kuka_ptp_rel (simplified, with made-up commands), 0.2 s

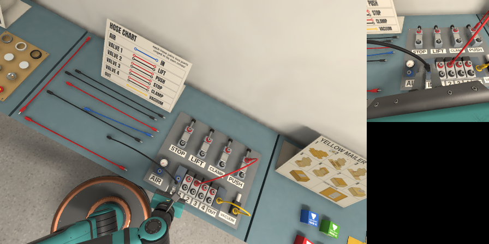R joints 34 -34 126 39 59 107, 433 -103 175, 70 18 -69, 39 -91 16, 14. Base. Camera 369 -26 961, 33 9 -94, 68 -72 17

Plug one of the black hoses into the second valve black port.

PTP_REL {A1 6.37, A2 2.70, A3 -0.34, A4 6.34, A5 4.30, A6 -2.71}
GRIP(0.1)
